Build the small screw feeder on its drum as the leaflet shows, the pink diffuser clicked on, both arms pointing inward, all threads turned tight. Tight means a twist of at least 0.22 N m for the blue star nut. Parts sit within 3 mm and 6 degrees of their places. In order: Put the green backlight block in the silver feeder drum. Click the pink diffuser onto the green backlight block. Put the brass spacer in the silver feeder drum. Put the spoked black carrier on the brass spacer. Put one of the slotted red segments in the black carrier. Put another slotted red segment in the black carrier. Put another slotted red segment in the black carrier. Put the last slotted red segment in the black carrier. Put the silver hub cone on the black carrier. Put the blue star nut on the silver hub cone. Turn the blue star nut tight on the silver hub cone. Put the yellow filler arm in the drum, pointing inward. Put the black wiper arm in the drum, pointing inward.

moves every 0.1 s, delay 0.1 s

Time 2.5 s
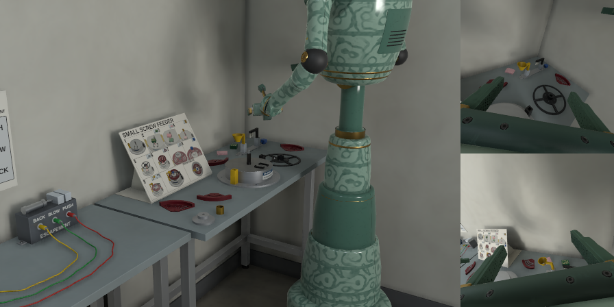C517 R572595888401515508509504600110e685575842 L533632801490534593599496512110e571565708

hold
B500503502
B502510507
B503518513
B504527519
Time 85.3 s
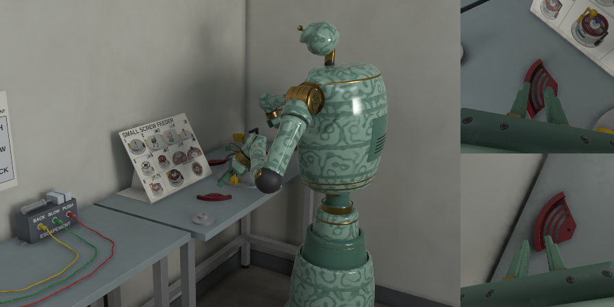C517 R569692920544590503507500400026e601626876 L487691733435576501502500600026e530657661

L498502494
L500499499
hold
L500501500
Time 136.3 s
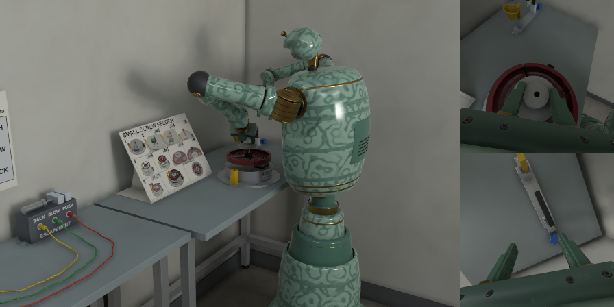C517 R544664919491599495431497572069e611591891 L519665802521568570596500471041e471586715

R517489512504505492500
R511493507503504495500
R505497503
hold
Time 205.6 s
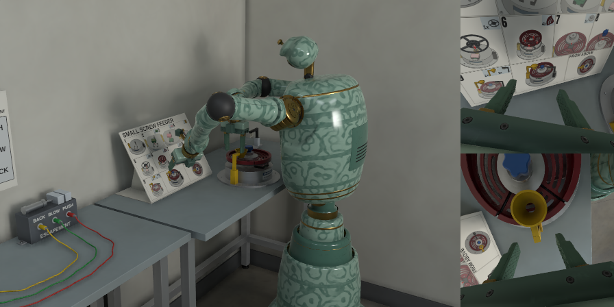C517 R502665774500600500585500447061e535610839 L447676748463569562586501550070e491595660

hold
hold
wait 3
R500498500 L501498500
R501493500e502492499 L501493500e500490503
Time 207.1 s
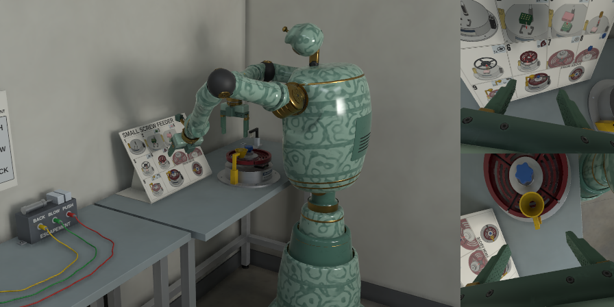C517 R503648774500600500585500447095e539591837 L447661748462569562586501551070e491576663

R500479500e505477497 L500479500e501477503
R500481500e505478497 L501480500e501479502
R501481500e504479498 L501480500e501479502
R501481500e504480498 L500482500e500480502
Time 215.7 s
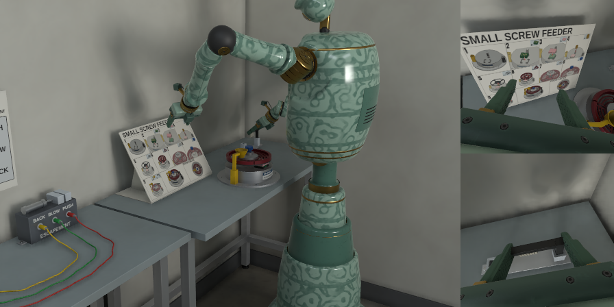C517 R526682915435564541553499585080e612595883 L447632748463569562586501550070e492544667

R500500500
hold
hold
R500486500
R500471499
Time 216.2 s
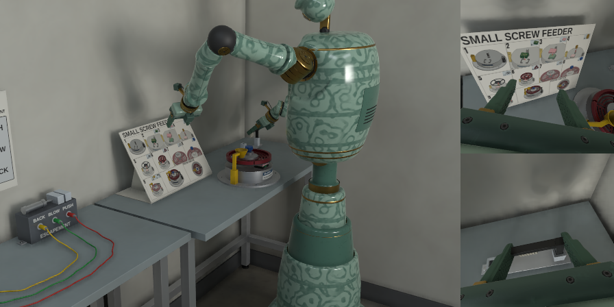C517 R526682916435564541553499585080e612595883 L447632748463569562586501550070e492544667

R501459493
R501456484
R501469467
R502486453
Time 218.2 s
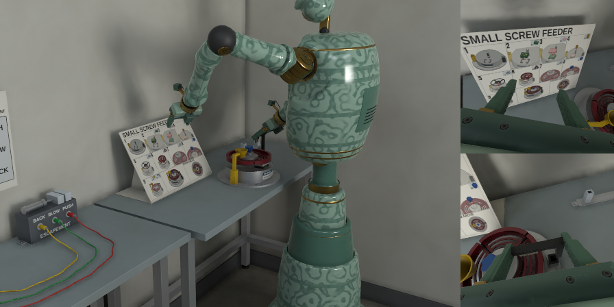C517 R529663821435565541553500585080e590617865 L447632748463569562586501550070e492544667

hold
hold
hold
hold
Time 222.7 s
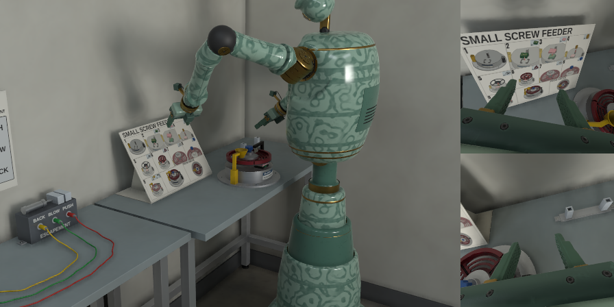C517 R532656846435565541553500585060e603599880 L447632748463569562586501550070e492544667

R502498511
hold
hold
hold
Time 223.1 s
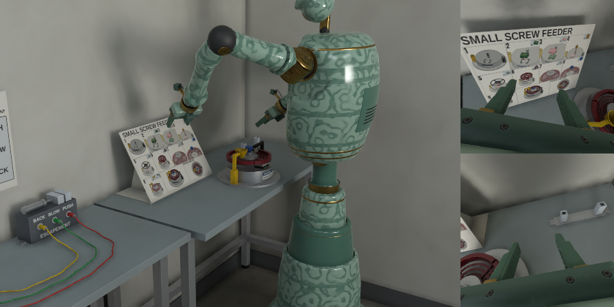C517 R533656850435565541553500585060e608595883 L447632748463569562586501550070e492544667

hold
hold
hold
hold
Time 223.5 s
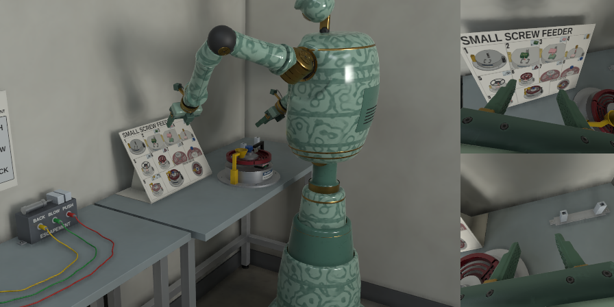C517 R533656850436565541553500584060e608595883 L447632748463569562586501550070e492544667

hold
hold
hold
hold
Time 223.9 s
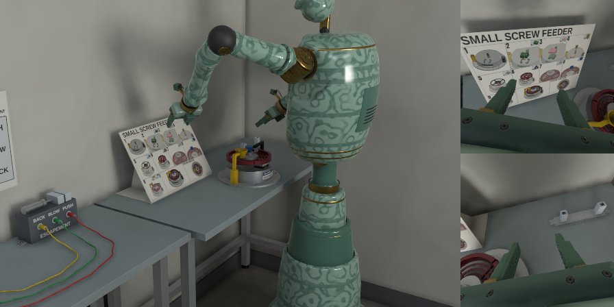C517 R533656850436565541553500584060e608595883 L447632748463569562586501550070e492544667

done
